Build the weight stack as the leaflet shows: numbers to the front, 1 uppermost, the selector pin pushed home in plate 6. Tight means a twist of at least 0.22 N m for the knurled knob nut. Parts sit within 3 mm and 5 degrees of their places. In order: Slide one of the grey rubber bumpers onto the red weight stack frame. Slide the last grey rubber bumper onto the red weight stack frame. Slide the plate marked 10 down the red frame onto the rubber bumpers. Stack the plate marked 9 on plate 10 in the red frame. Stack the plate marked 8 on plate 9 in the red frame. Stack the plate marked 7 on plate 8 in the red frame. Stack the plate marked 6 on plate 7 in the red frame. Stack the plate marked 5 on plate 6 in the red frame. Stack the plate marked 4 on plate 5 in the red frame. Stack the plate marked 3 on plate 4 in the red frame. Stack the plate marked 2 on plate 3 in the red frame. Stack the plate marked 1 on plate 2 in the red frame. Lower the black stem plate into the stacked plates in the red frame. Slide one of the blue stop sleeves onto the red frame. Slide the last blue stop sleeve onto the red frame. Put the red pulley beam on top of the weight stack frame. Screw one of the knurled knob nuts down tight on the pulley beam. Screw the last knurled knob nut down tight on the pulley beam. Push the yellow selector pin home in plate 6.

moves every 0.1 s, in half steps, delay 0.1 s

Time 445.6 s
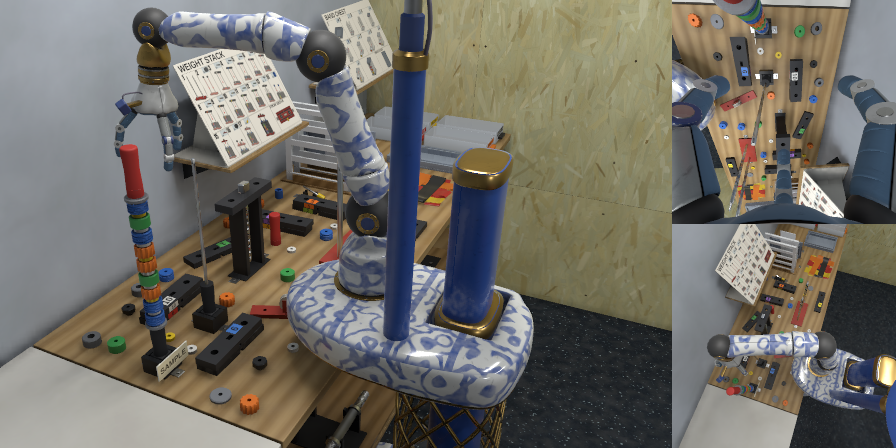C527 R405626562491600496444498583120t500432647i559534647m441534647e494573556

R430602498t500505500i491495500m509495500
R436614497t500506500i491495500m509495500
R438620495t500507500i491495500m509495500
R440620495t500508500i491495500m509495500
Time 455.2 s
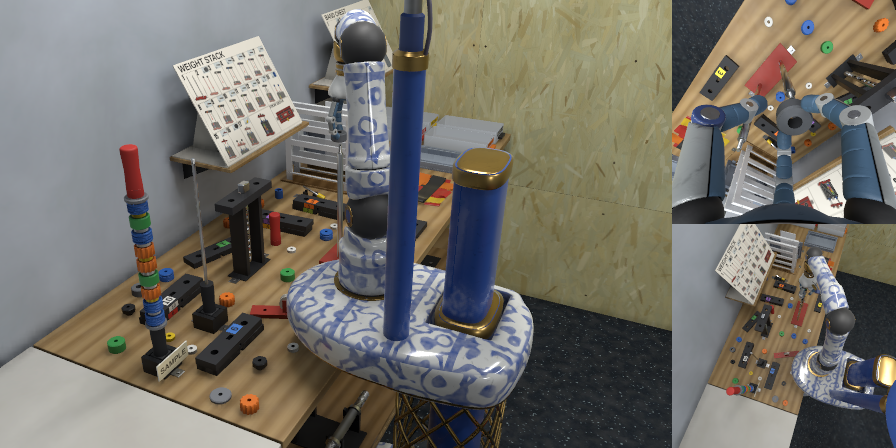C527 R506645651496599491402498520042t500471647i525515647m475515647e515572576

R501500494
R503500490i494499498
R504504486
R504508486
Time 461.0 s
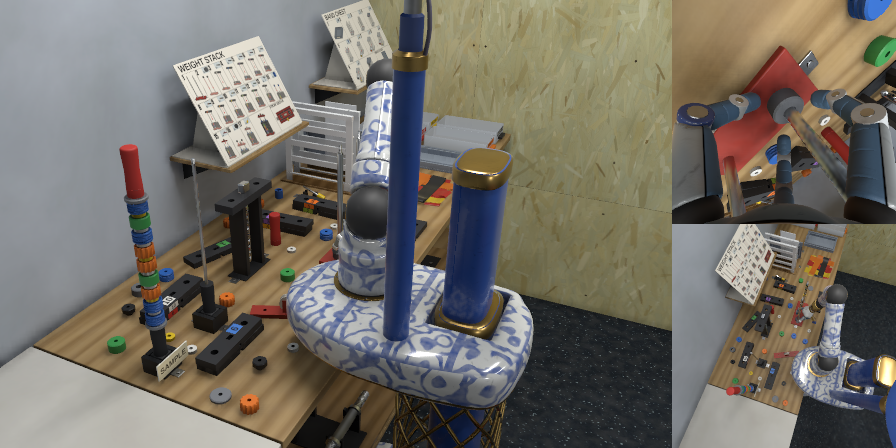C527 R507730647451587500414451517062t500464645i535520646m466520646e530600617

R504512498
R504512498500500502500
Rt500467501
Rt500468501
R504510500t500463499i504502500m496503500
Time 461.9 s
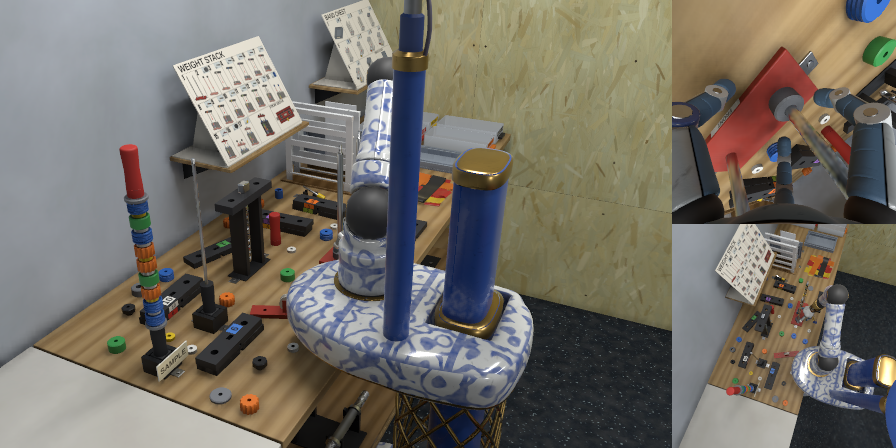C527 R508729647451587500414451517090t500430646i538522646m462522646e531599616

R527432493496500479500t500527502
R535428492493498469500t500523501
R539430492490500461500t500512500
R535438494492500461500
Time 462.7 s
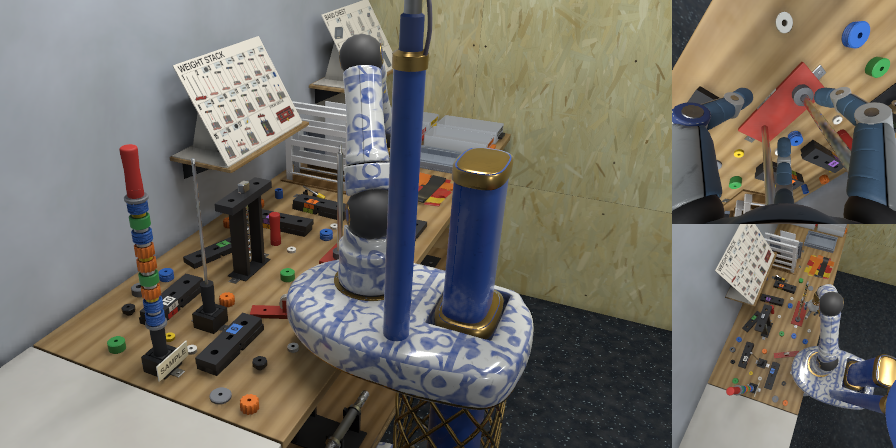C527 R522706644483598493403485520074t500455647i539522646m461523646e514583598

R500500500
hold
hold
R500504498
R501506494496500500500e518500502
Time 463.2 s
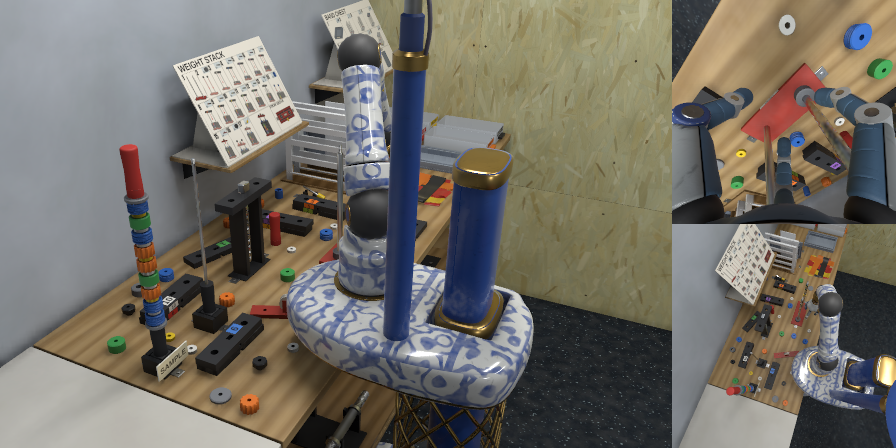C527 R522706645485599493403486520074t500455647i539522646m461523646e514583598

R501506492e538498500
Re551496498
R500498502e553496494
R499494506502500498500e547496491
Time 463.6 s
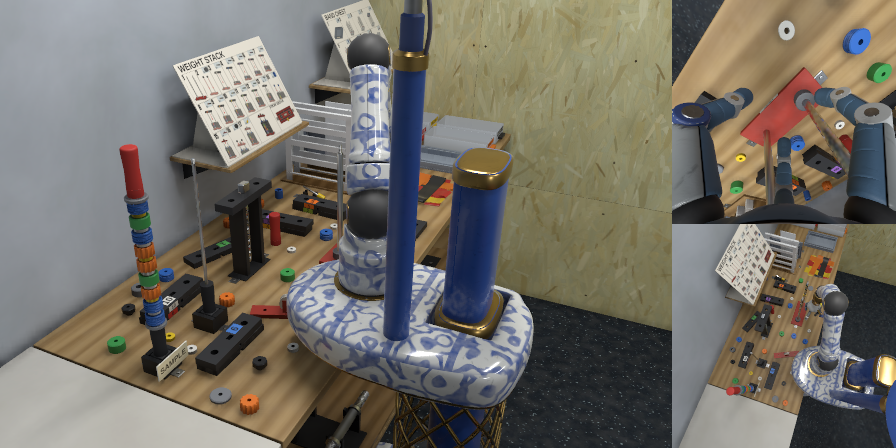C527 R522707643485598491403487520074t500455647i539522646m461523646e520582598

R501494506504500498500e533498492
R502496504e519498496
hold
hold
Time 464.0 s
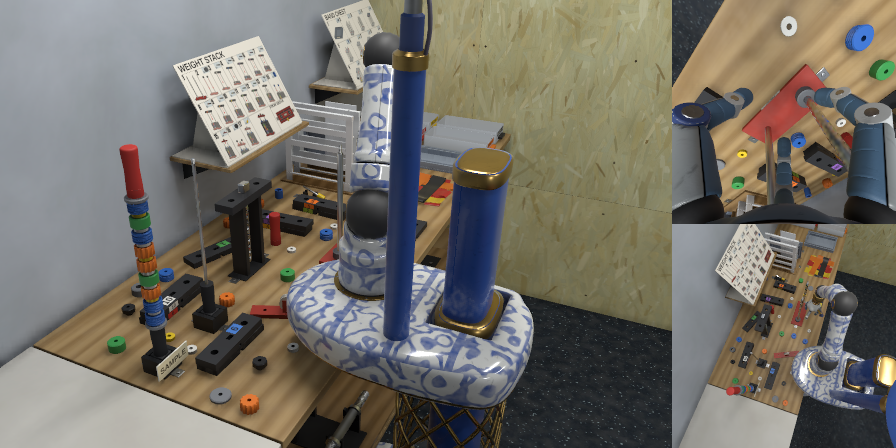C527 R522706644486599493403487519074t500455647i539522646m461523646e528581596

hold
R498488482500502500500
R496472461500506500500
R497454437500510498500
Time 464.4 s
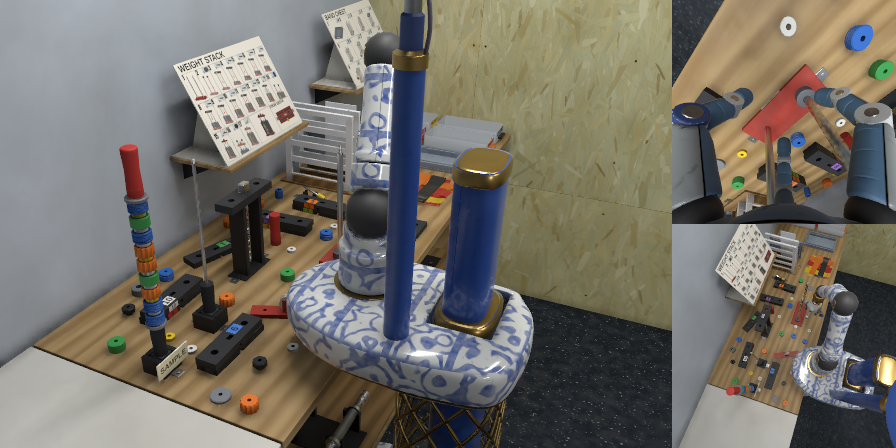C527 R522705643485599493403487520074t500455647i539522646m461523646e527581595

R495442419498512496500
R484434410498514496500
R467432414498516496500
R441438431496516496500
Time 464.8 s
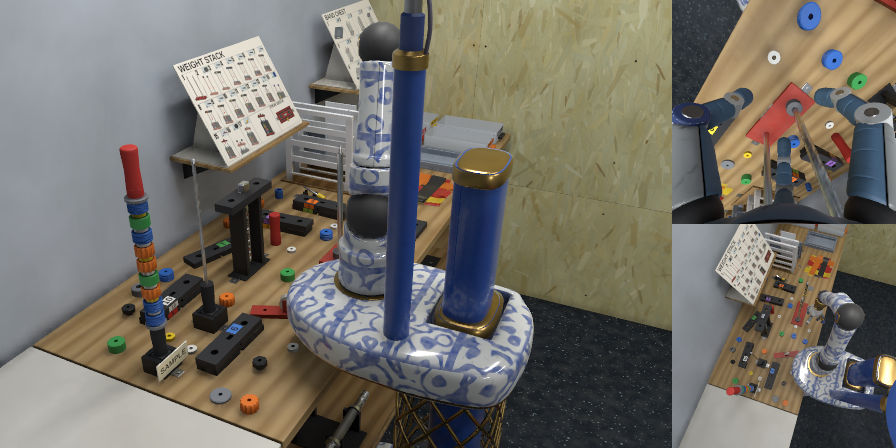C527 R520694628487599495405489528074t500455647i539522646m461523646e523572575

R417448452496514498500
R392456472498512498500
R377462484498510500500
R370464490498510500500
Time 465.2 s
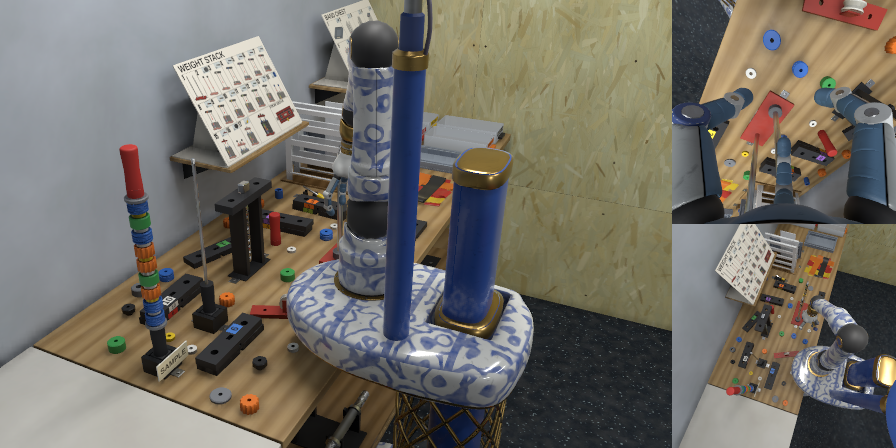C527 R507683618489599495408492538074t500455647i539522646m461523646e519569557

R368464491498510500500
R366462489500510500500
R366464489500510500500
R368464491500512500500
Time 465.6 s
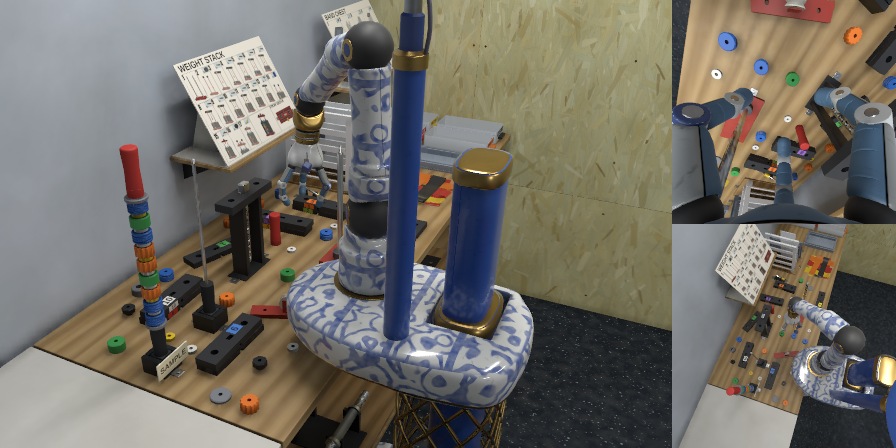C527 R477675615492600496411494545074t500455647i539522646m461523646e516569557

R366464491498512500500
R366462489498510500500
R368466489500510500500
R371478488502512500500
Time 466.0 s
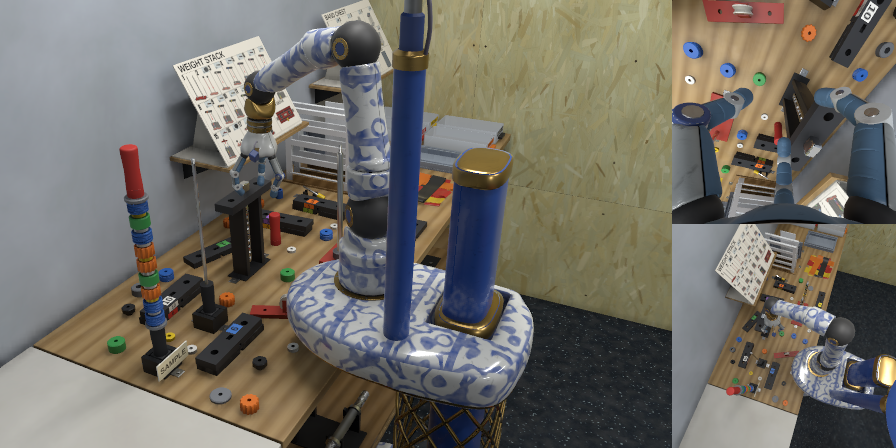C527 R450667613494600496415497553074t500455647i539522646m461523646e510570567

R377496488500514500500
R385526487500514500500e433538561
R393554484500516500500
R399576483502516500500
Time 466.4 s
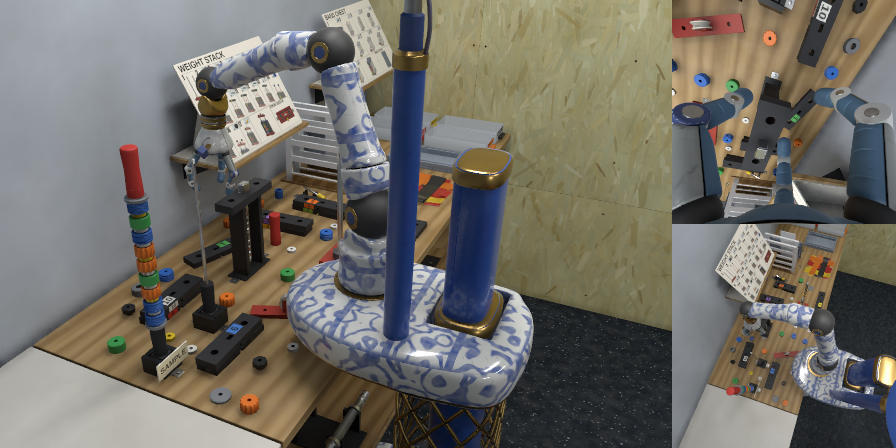C527 R424666611495600497420498561074t500455647i539522646m461523646e497577580

R403590481502516500500
R405596481502518500500
R405598481502518498500
R405598481502518498500
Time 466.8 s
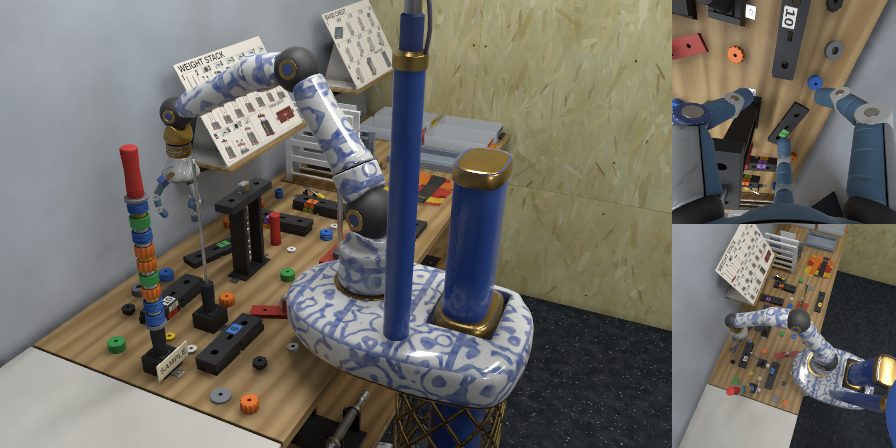C527 R404684607497600498429499570074t500455647i539522646m461523646e478589588

R406598479502518498500
R410598480502518500500
R417596483502516500500
R435592487502512500500
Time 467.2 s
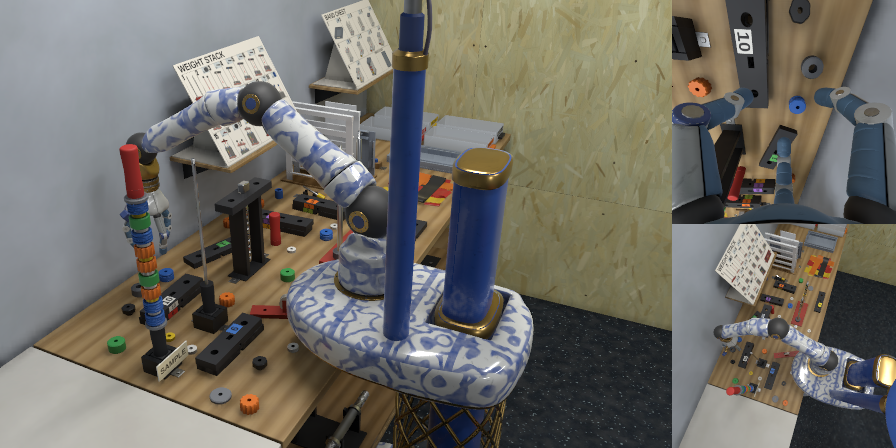C527 R385704603500600499438501579074t500455647i539522646m461523646e458608588

R453582491502508500500
R474564495
R490544499
R498522500
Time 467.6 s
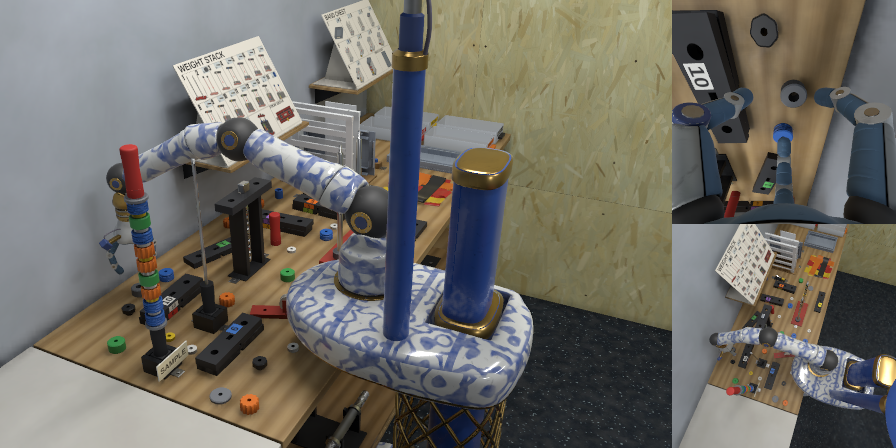C527 R375720601501600500444501583074t500455647i539522646m461523646e447626585

R500508500
hold
hold
R500506500t500501500i499500500m501499500
R500514500500502500500t500507499i491495499m509495499
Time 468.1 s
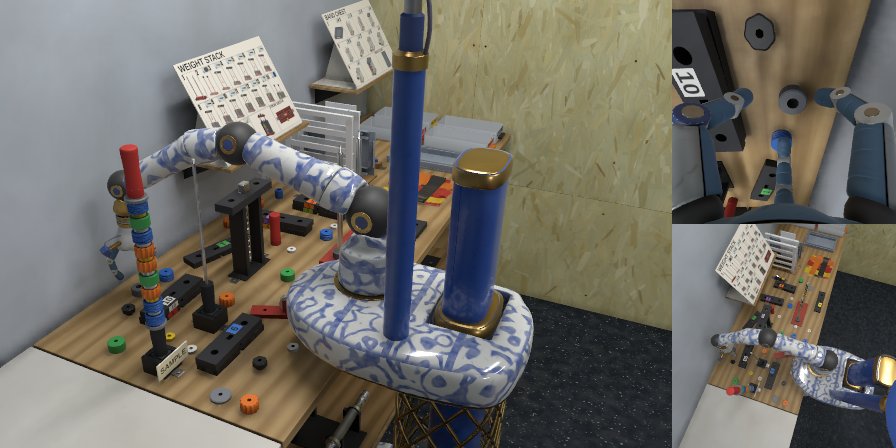C527 R374724601500600500444500583074t500455647i539522646m461523646e447627585

R500526498t500502500i498499500m502499500
R500532498t500506499i493496499m506496499
R500536498t500500501i501501501m498501501
R500534498
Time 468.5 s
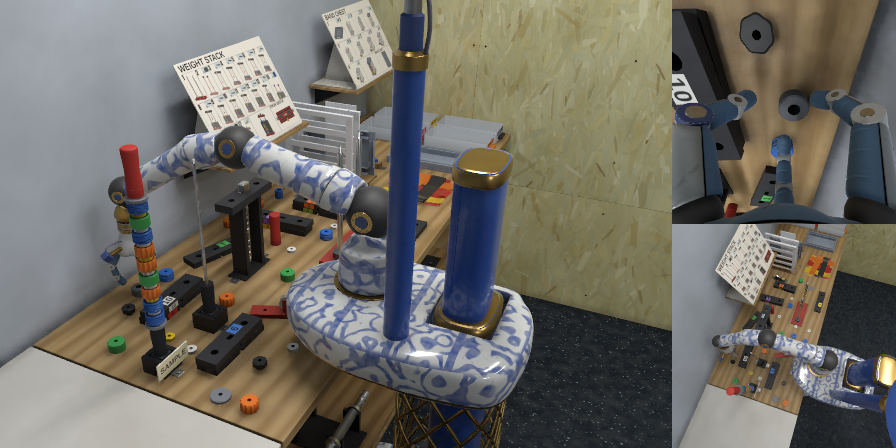C527 R374729601500600500444500583064t500459646i534519646m466520646e446630585

R500528498
R500518500t500499500
hold
hold
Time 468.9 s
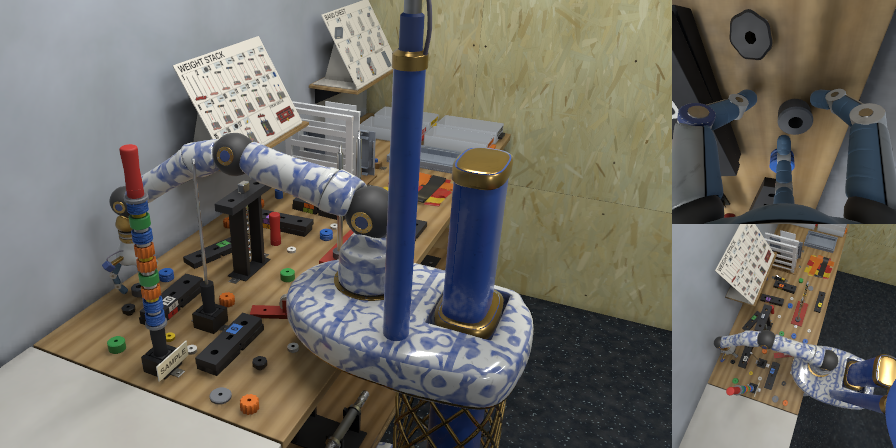C527 R374735601500600500444500583066t500459647i535520647m464521647e445634585

hold
Rt500507500i495497500m505497500
Rt500512500i490494500m510494500
Rt500504499i495497499m506497499
Rt500512496i484491495m516491495
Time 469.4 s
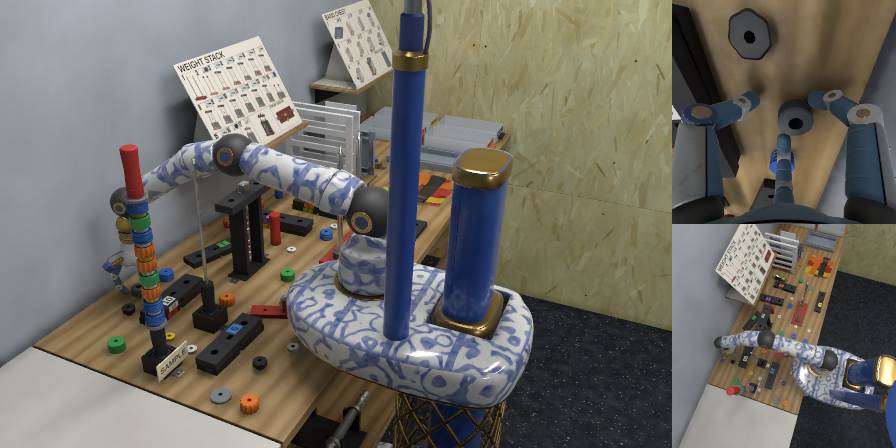C527 R374735601500600500444500583055t500465647i531518647m469518647e445634585

Rt500504500i497498500m503498500
Rt500506499i493496498m508496498
Rt500510496i482492492m518491492
Rt500515493i477489488m523488488
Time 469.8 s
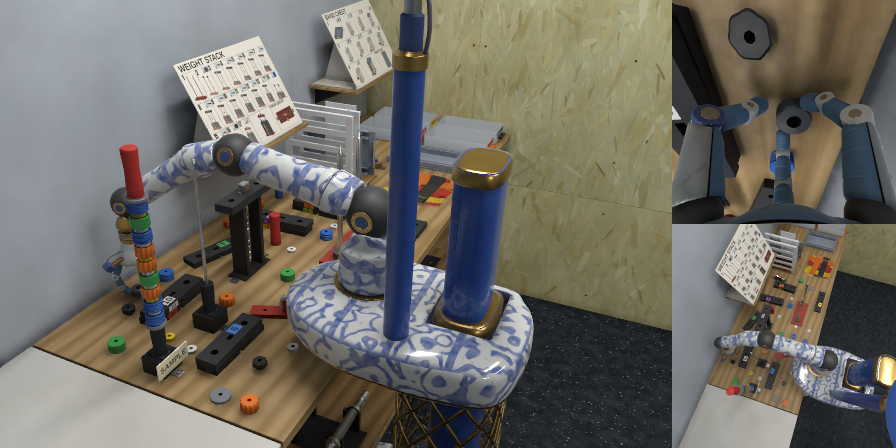C527 R374735601500600500444500583042t500473646i526513646m473514646e445634585

Rt500495502i500504501m501503501
Rt500489505i502506503m499505502
Rt500489505i503507503m500506502
Rt500496502i500506502m501504501
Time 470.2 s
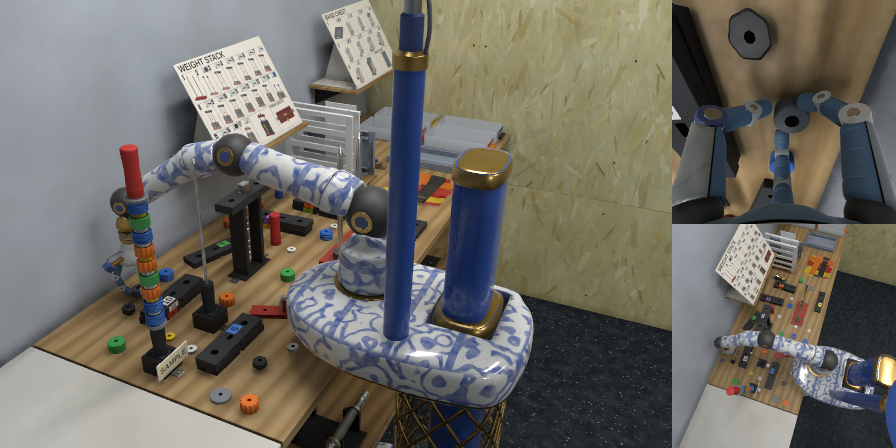C527 R374735601500600500444500583040t500474645i526511646m474513646e445634585

Ri499506501m502503501
Ri498504500
Rt500501500i498502500m502500500
Ri497500499
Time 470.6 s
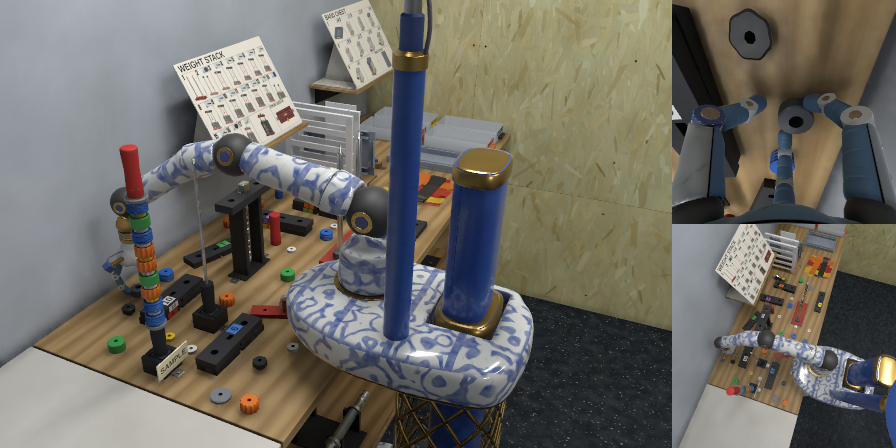C527 R374735601500600500444500583046t500470647i527517648m474517648e445634585

Ri497499499m503498499
hold
Ri497498499
Ri496498499m503498499
Ri496497498m503497498
